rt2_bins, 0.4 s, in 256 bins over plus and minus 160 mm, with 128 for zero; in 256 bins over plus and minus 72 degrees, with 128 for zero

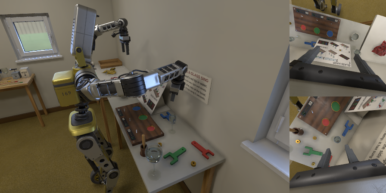R 505 -282 320, 9 36 -93, 65 69 33, 45. L 382 244 503, 0 0 -100, 0 100 0, 110. Base. Camera 57 -980 746, 32 83 -46, 92 -38 -5

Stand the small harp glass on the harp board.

0 132 110 67 154 150 89 150 128 128 128 128 128 128 0 128 128 128
